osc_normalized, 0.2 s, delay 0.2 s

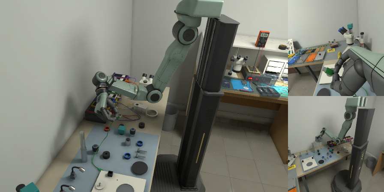R 445 258 1036, -65 37 -66, 49 87 0, 0, tips 22 45 129, 27 62 131, 8 54 76, -13 52 67. Base. Camera 406 1177 1745, -9 -85 -52, -100 7 6

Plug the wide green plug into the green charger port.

[0.034, 0.099, 0.266, 0.058, 0.104, 0.001, 1.00, 0.000, 0.000, 0.000, 0.000, 0.000, 0.000, 0.000, 0.000, 0.000, 0.000, 0.000, 0.000, 0.000, 0.000, 0.000]
